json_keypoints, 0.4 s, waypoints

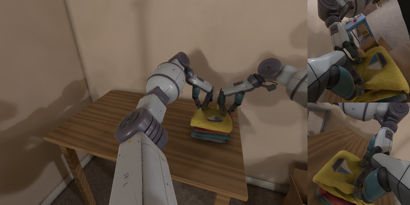R 930 6 125, 3 10 -99, 28 95 11, 0, tips 21 44 154, 30 66 155, 5 64 156. L 958 119 131, 0 -4 -100, 4 100 -4, 0, tips 21 -45 154, 30 -64 156, 6 -61 155. Base. Camera 220 237 551, 87 15 -48, 15 -99 -5
{"right": {"points": [926.2, -5.7, 244.4, 927.2, -3.1, 124.0, 932.7, 16.0, 126.1], "thumb": [21.5, 44.5, 154.1], "index": [30.3, 65.6, 155.3], "middle": [5.5, 64.3, 156.1]}, "left": {"points": [958.9, 123.5, 250.5, 958.9, 128.6, 130.2, 958.1, 108.6, 131.0], "thumb": [21.0, -45.5, 154.3], "index": [30.3, -64.5, 155.5], "middle": [6.2, -61.5, 154.7]}, "base": [0.0, 0.0, 0.000]}

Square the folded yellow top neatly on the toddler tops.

{"right": {"points": [925.3, -5.9, 264.3, 926.2, -3.5, 143.9, 931.8, 15.6, 146.0], "thumb": [23.4, 65.9, 147.0], "index": [29.3, 53.0, 150.4], "middle": [6.3, 55.7, 151.8]}, "left": {"points": [958.3, 123.7, 268.3, 959.2, 129.5, 148.1, 958.4, 109.5, 148.8], "thumb": [23.2, -67.4, 146.6], "index": [28.5, -49.3, 149.7], "middle": [6.6, -55.1, 151.4]}}
